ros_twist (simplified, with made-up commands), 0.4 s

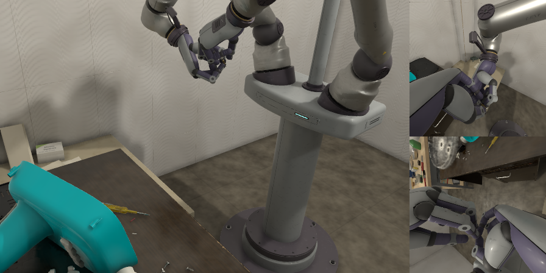R 461 38 1000, -68 73 -4, 40 33 -85, 0, tips 18 42 112, 24 57 114, 6 32 79, -11 28 71. L 488 38 1030, -54 -24 -80, -68 68 26, 17, tips 16 -35 137, 24 -68 138, 5 -68 138, -11 -29 85. Camera 1171 747 1340, -58 -65 -49, -76 65 5

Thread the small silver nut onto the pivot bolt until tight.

right_twist: {linear: {x: 0.000, y: 0.000, z: 0.000}, angular: {x: 0.00, y: 0.00, z: 0.00}}
right_gripper: {position: 0.000}
right_thumb: {thumb_x: 0.000, thumb_y: 0.000, thumb_z: 0.000}
right_index: {index_x: 0.000, index_y: 0.000, index_z: 0.000}
right_middle: {middle_x: 0.000, middle_y: 0.000, middle_z: 0.000}
right_ring: {ring_x: 0.000, ring_y: 0.000, ring_z: 0.000}
left_twist: {linear: {x: 0.005, y: -0.001, z: -0.002}, angular: {x: 1.07, y: 0.47, z: 1.62}}
left_gripper: {position: 0.017}
left_thumb: {thumb_x: 0.000, thumb_y: 0.000, thumb_z: 0.000}
left_index: {index_x: 0.000, index_y: 0.000, index_z: 0.000}
left_middle: {middle_x: 0.000, middle_y: 0.000, middle_z: 0.000}
left_ring: {ring_x: 0.000, ring_y: 0.000, ring_z: 0.000}
